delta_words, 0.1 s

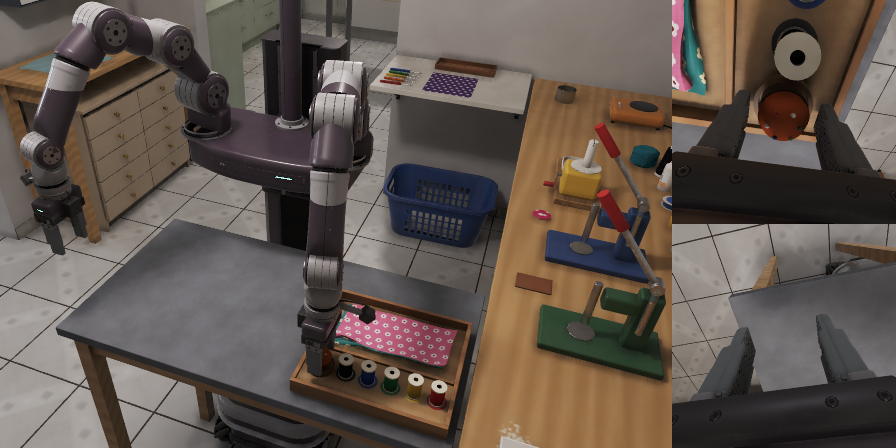R -570 759 1016, 0 100 0, 35 0 94, 60. L -3 871 795, 0 100 0, -35 0 -94, 62. Base. Camera 1783, 2 57 82, 100 -3 0

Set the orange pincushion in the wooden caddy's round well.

R right 0 L right 2 up 31 near 1
